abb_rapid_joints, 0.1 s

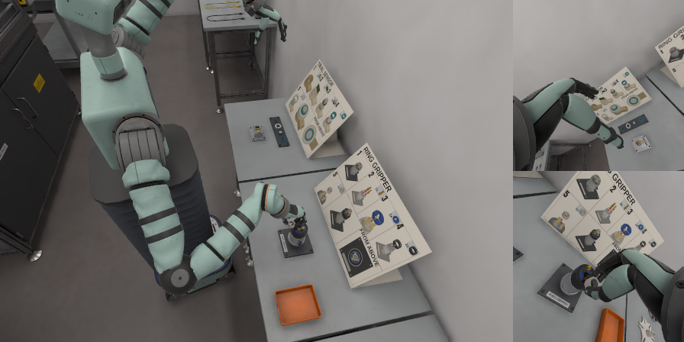R joints -7 56 -1 122 56 -87 70, 375 -411 165, 0 0 -100, 95 -31 0, 19, tips 13 23 104, 18 54 105, 3 54 105. L joints 123 48 -84 93 121 -98 102, 475 38 545, 0 0 -100, -100 0 0, 81, tips 13 10 103, 18 -89 104, 3 -90 105. Torso joints 415. Base. Camera 88 -750 960, 26 57 -78, 92 -39 2
T_ROB_R: MoveAbsJ [-6.8,56.4,-1.4,122.2,56.4,-86.9,70.2], vmax, fine, tool0;
T_ROB_R: g_MoveTo 18.6;
T_ROB_R: Set_thumb [13.1,22.9,104.5];
T_ROB_R: Set_index [17.8,54.1,105.1];
T_ROB_R: Set_middle [3.3,54.1,105.4];
T_ROB_L: MoveAbsJ [122.6,48.3,-83.8,93.1,121.2,-97.7,101.7], vmax, fine, tool0;
T_ROB_L: g_MoveTo 80.6;
T_ROB_L: Set_thumb [12.7,10.3,103.3];
T_ROB_L: Set_index [17.8,-89.0,104.3];
T_ROB_L: Set_middle [3.4,-89.5,105.2];
Set_torso [415.4];
Set_base [0.0,0.0,0.0];

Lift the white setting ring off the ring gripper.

T_ROB_R: MoveAbsJ [-11.9,50.5,-2.5,125.6,47.6,-91.1,79.0], vmax, fine, tool0;
T_ROB_R: g_MoveTo 3.6;
T_ROB_R: Set_thumb [12.9,27.8,103.7];
T_ROB_R: Set_index [17.7,52.1,104.6];
T_ROB_R: Set_middle [3.5,51.3,104.4];
T_ROB_L: MoveAbsJ [122.4,48.2,-83.9,93.1,121.0,-97.6,101.7], vmax, fine, tool0;
Set_torso [416.6];
Set_base [0.1,0.0,0.0];
